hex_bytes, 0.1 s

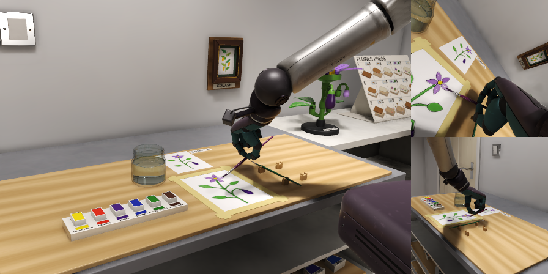R 121 314 882, 23 96 16, -51 -2 86, 0, tips 17 37 106, 19 53 109, 7 44 65, -10 42 58, -21 40 53. Base. Camera 359, 1 28 96, 100 -4 0

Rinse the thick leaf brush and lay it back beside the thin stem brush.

82D8057F5800800800FE9800800800800800800800800800800800800800800800800800800
